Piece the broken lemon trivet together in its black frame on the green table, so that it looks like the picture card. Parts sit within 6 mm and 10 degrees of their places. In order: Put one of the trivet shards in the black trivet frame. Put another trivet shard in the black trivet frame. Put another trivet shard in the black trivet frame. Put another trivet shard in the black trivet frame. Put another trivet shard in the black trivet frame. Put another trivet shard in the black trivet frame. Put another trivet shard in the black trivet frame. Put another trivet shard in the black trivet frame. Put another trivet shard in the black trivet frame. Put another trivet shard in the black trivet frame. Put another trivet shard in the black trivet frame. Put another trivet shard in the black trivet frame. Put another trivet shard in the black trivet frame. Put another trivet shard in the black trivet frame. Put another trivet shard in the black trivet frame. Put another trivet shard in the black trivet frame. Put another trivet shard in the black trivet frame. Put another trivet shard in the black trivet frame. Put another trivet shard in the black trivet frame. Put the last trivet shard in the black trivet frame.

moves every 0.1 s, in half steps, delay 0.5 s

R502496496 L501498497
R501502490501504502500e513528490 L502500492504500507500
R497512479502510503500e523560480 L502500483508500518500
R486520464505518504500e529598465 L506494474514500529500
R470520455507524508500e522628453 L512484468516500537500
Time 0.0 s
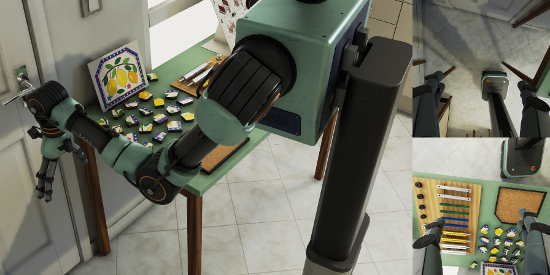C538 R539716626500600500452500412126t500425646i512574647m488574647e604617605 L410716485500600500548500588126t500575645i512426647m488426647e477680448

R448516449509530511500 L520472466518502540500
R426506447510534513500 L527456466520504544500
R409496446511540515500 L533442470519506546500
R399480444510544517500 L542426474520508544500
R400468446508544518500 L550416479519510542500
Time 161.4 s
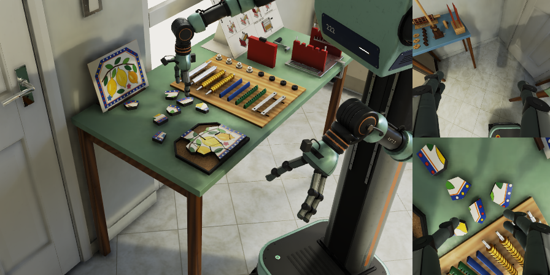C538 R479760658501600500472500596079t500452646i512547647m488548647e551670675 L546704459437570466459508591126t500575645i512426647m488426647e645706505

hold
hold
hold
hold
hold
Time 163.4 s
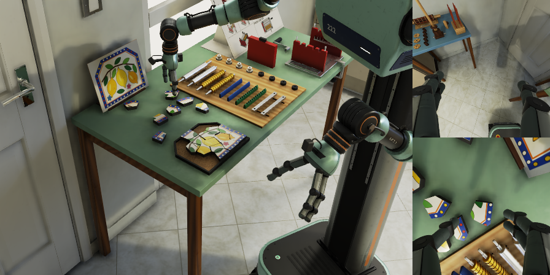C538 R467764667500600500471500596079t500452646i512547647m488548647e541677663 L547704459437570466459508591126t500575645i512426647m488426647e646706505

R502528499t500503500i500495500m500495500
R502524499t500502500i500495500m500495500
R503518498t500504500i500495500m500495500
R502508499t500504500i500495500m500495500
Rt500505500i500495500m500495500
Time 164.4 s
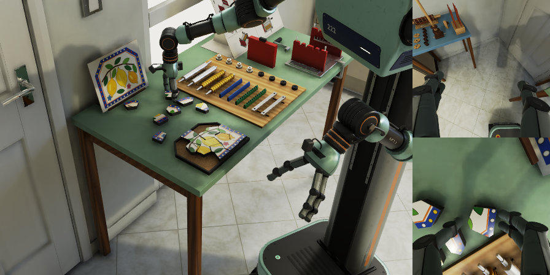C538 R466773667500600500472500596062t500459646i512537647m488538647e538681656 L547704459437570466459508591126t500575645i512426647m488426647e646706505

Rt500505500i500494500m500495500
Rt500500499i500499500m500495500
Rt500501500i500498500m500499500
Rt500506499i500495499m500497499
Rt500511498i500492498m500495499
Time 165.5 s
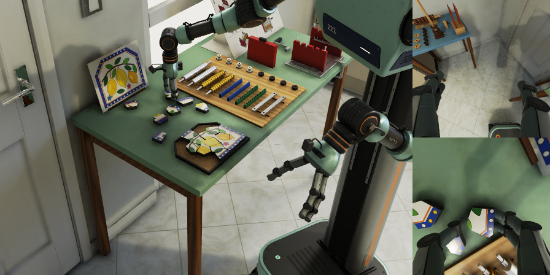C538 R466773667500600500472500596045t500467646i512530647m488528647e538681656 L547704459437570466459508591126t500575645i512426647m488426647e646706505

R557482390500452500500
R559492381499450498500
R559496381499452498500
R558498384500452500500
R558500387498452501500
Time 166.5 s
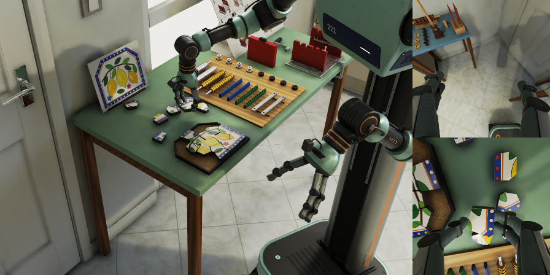C538 R485763630500600501429499570043t500468645i512529647m488528647e556687661 L547704459437570466459508591126t500575645i512426647m488426647e645706505

R504502495
hold
hold
hold
hold
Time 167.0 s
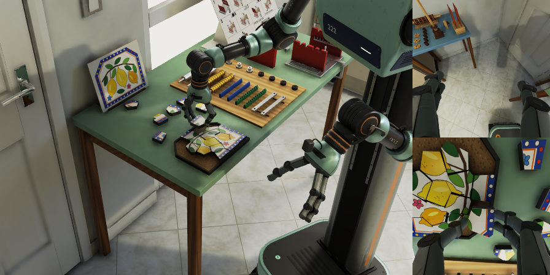C538 R494765611499600500414499550043t500468645i512529647m488528647e564697648 L547704459437570466459508591126t500575645i512426647m488426647e645706505

hold
hold
R501498502
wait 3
R498498501501506502500
R496500500501510502500
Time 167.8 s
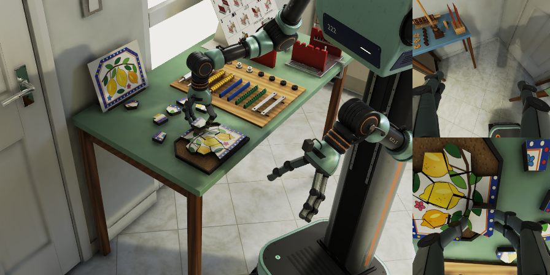C538 R495766610500600500414500551043t500468645i512529647m488528647e564698648 L547704459437570466459508591126t500575645i512426647m488426647e646706505

R496500500501510502500
R497502499
R500504500500504500500
R503506501
R504506500
R503506498
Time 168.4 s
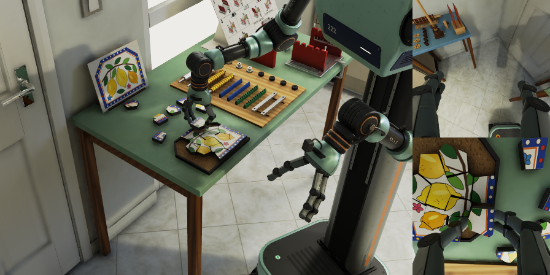C538 R494766610500600500416500554043t500468645i512529647m488528647e564698647 L547704459437570466459508591126t500575645i512426647m488426647e646706505

R504502495
R503500494
R504498495
R503498498498500501500
R502500503492500498500
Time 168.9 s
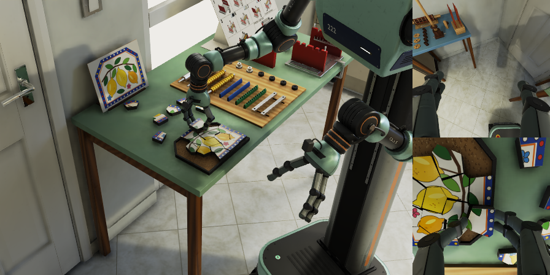C538 R493768610500600501418499557043t500468645i512529647m488528647e564698646 L547704459437570466459508591126t500575645i512426647m488426647e646706505

R501504506483498494500
R499504507479500491500
R498502505482500492500
R499498503489500497500
hold
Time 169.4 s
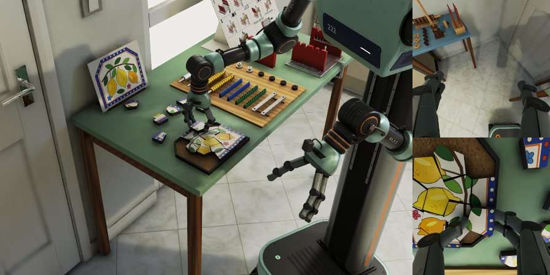C538 R494769609499600500418500557043t500468645i512529647m488528647e564699645 L547704459437570466459508591126t500575645i512426647m488426647e646706505

hold
hold
hold
R502498499t500506499i500495499m500496499
Rt500501500i500499500m500500501
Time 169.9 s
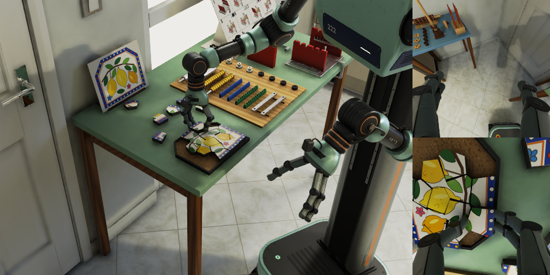C538 R493770610505599486418512556043t500468645i512529646m488528646e561695651 L547704459437570466459508591126t500575645i512426647m488426647e646706505

Rt500498500i500502500m500502500
Rt500497500i500503500m500503500
Rt500497500i500504500m500503500
Rm500504500
Rt500499500m500504500
hold
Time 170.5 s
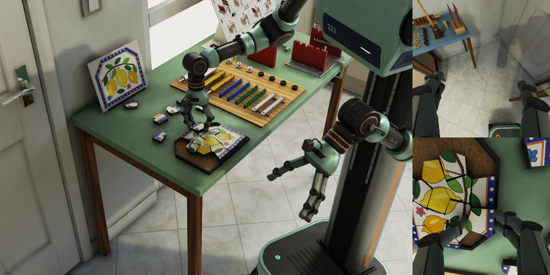C538 R493770610505599486418512556044t500468646i512530647m488528647e561695651 L547704459437570466459508591126t500575645i512426647m488426647e646706505

hold
hold
R503484501511500503500t500492500i500508500m500508500
R504468507520502507500t500485500i500516500m500515500
R506466535520510507500
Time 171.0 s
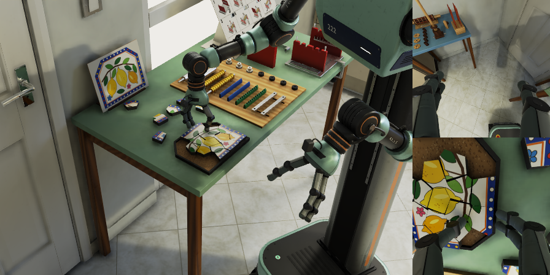C538 R493770610505599486418512556052t500464646i512534647m488533647e561695651 L547704459437570466459508591126t500575645i512426647m488426647e645706505

R510472570516518505500
R513482601510528501500
R514490614503536501500
R514496605500536500500
R511498584500530500500
R509504560500518500500
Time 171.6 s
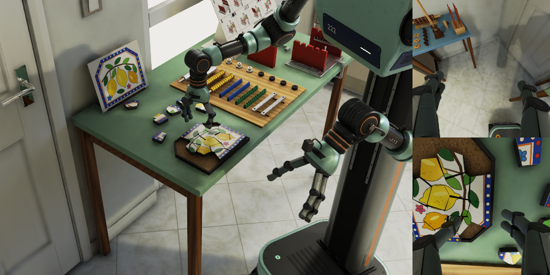C538 R494765613501600496419503559076t500452646i512546647m488546647e562695653 L547704459437570466459508591126t500575645i512426647m488426647e645706505

R506506538
R505504518
hold
hold
R502498499
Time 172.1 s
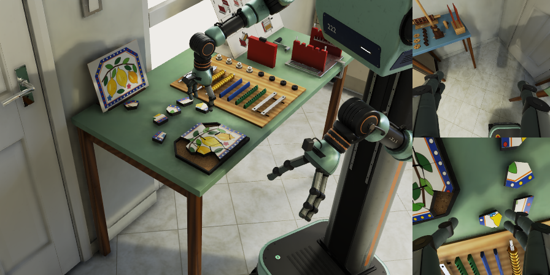C538 R496763640500600500439500580083t500450646i512550647m488549647e561674675 L547704460437570466459508591126t500575645i512426647m488426647e646706505

hold
hold
R502510499t500507500i500495500m500496500
R502524499
R503532498t500505500i500495500m500496500
R504530500i500495500m500495500
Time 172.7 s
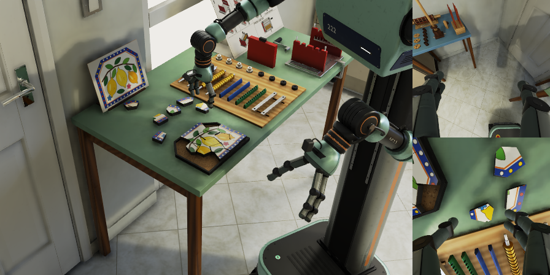C538 R497764645500600500442500581083t500449646i512550647m488549647e560671678 L547704459437570466459508591126t500575645i512426647m488426647e645706505

R503524501i500495500
R502518499t500501500i500495500m500495500
Rt500504500i500495500m500495500
R503500501i500495500m500495500
R503498501t500505500i500495500m500495500
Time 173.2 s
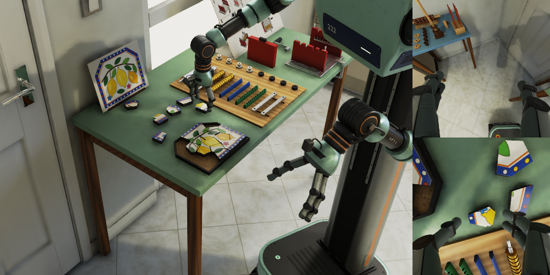C538 R497769645500600500441500581073t500455646i512545647m488546647e562676675 L547704459437570466459508591126t500575645i512426647m488426647e645706505

Rt500505500i500495500m500495500
Rt500505500i500495500m500495500
Rt500505500i500495500m500495500
Rt500505500i500495500m500495500
Rt500505500i500499500m500495500
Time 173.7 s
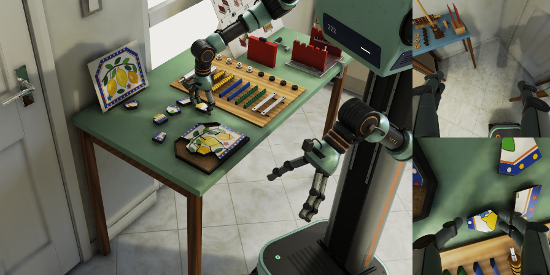C538 R497773645500600500441500581063t500458646i512538647m488538647e563680672 L547704459437570466459508591126t500575645i512426647m488426647e645706505

Rt500500499m500494500
Rm500494500
Rt500503499i500497499m500498499
Rt500510499i500494499m500497499
Rt500514498i500491498m500494498
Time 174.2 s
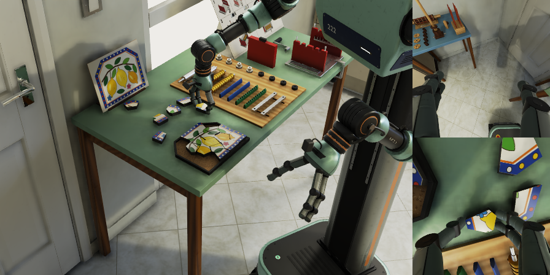C538 R497773645500600500441500581051t500464646i512533647m488532647e563680671 L547704459437570466459508591126t500575645i512426647m488426647e645706505

Rm500492498
R502494499t500512498i500490499m500491498
R502478499i500490498
R503462494498500501500
R505454465
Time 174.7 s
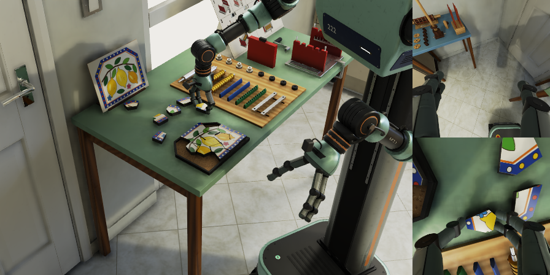C538 R497773645500600500441500581048t500466645i512533647m488529647e563680671 L547704459437570466459508591126t500575645i512426647m488426647e645706505

R508456433
R511466402500496500500
R513482382500492500500
R512492371500490500500
R512496371500492500500
R513496373500492500500
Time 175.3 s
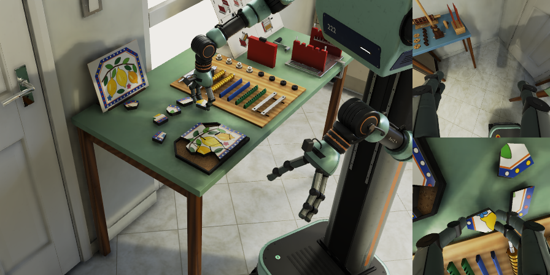C538 R497768644500600500441500581047t500466646i512532647m488529647e562676675 L547704459437570466459508591126t500575645i512426647m488426647e645706505

R515496372500492500500
R515498377500492500500
R514498379500492500500
R512500392500494500500
R510504412501496502500
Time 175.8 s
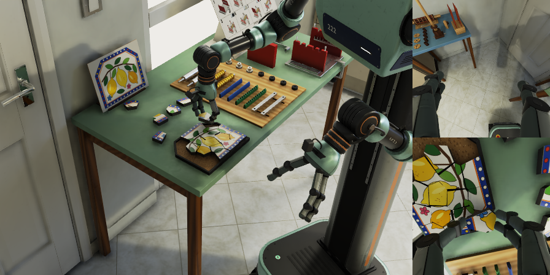C538 R500763612500600500437500577047t500466646i512532647m488529647e568695653 L547704459437570466459508591126t500575645i512426647m488426647e645706505

R508510438
R505512465
R504510486
R501502497
hold
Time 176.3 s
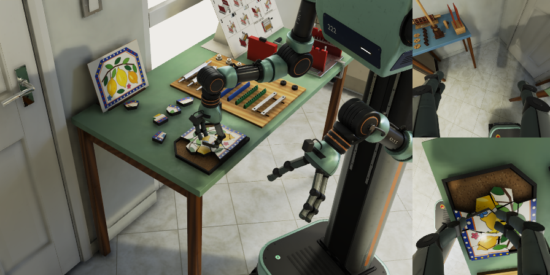C538 R503763581500600500432501573047t500466646i512532647m488529647e573707617 L547704459437570466459508591126t500575645i512426647m488426647e645706505

hold
hold
R501504502499498498500
R502508503
R500510504
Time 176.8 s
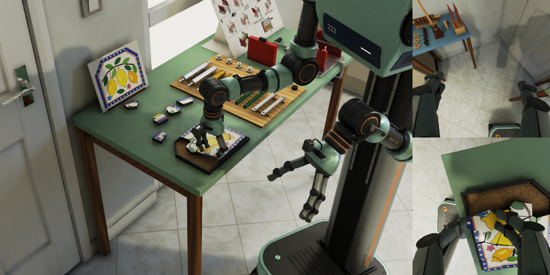C538 R504765569499600500431500572047t500466646i512532647m488529647e575706606 L547704459437570466459508591126t500575645i512426647m488426647e646706505

R502510503
R501508502
R503506501
R504502502
R505500504
hold
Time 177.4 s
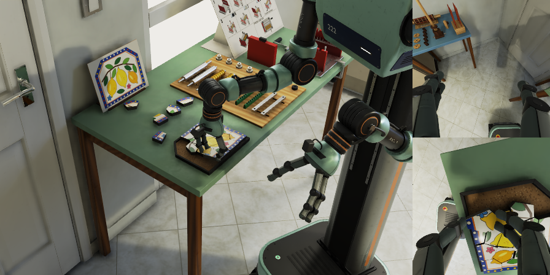C538 R504767570500600500430500572047t500466646i512532647m488529647e574706607 L547704459437570466459508591126t500575645i512426647m488426647e646706505

hold
hold
hold
hold
Rt500506499i500495499m500496499
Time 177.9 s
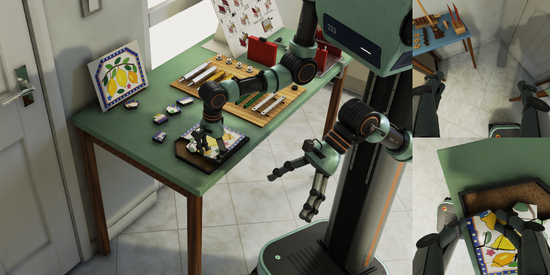C538 R505769570500600500430500572047t500466646i512532647m488529647e575706607 L547704459437570466459508591126t500575645i512426647m488426647e646706505

R503500501t500499500i500499500m500499500
Rt500498500i500502500m500502500
Rt500498500i500503500m500503500
Rt500497500i500504500m500504500
Rt500498500
Rt500499500i500503500m500504500
Ri500503500
Rm500503500
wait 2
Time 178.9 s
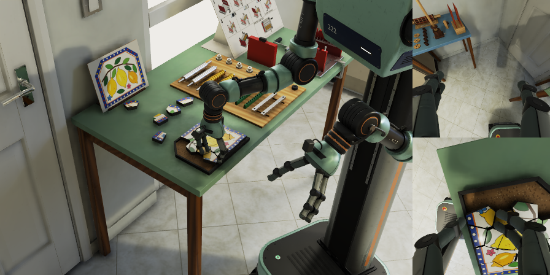C538 R505769570500600500430500572052t500464646i512534647m488530647e575706607 L547704459437570466459508591126t500575645i512426647m488426647e646706505

R499482507t500498500i500504500m500508500
R497466515501496502500m500508500
R491468537501482502500i500501500m500504500
R487480558500462500500
R482490570500434500500m500498500
R482494570500412500500i500499500
R479496581502400499500
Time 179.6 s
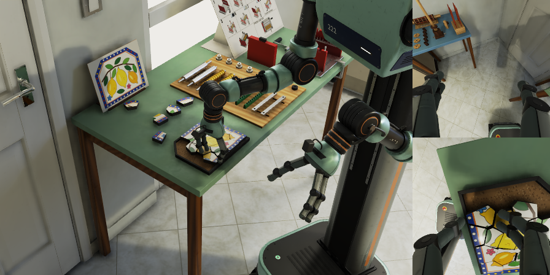C538 R505768571500600500430500572058t500462646i512538646m488536646e575707608 L547704459437570466459508591126t500575645i512426647m488426647e646706505

R476498592502400499500
R475498602500398500500
R474496600499400498500
R475498602500400500500
R472498601500398500500
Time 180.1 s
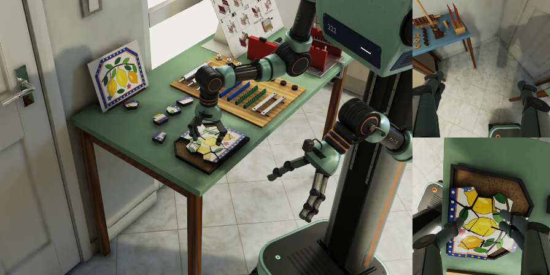C538 R501763583499600500409499541062t500460646i512540646m488540646e571706623 L547704459437570466459508591126t500575645i512426647m488426647e646706505

R474496600500398500500
R474496600500400500500
R476496599500402500500
R477496593500402500500
R480496578500402500500
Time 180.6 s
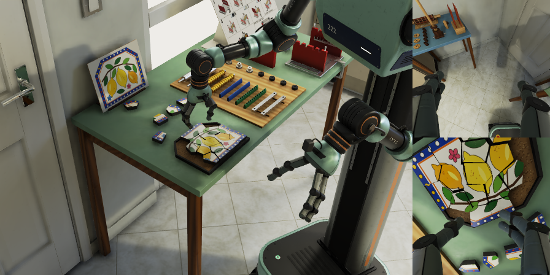C538 R493763611500600500418500443062t500460646i512539646m488539646e563697649 L547704459437570466459508591126t500575645i512426647m488426647e646706505

R485498563500404500500
R485500559501418502500
R486502556501442502500
R489504550501468502500
R493506536500488500500
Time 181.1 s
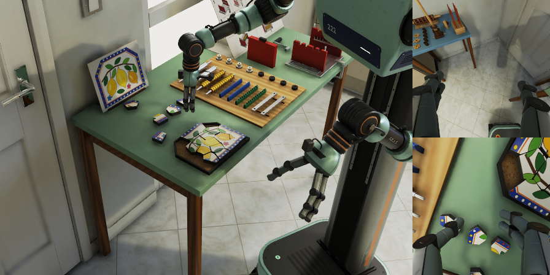C538 R486762638500600500496500400062t500460646i512539646m488539646e556681668 L547704459437570466459508591126t500575645i512426647m488426647e646706505

R497504520
hold
hold
hold
hold
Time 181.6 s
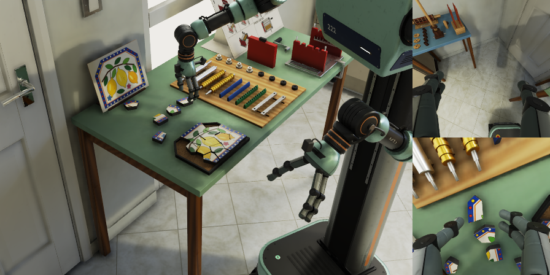C538 R482763653500600500555500416062t500460646i512539646m488539646e553674672 L547704459437570466459508591126t500575645i512426647m488426647e645706505

R503498501
R503500501t500503500i500497500m500497500
R502510499t500505500i500495500m500495500
R503522498i500495500
R505530497501502502500t500505500i500495500m500495500
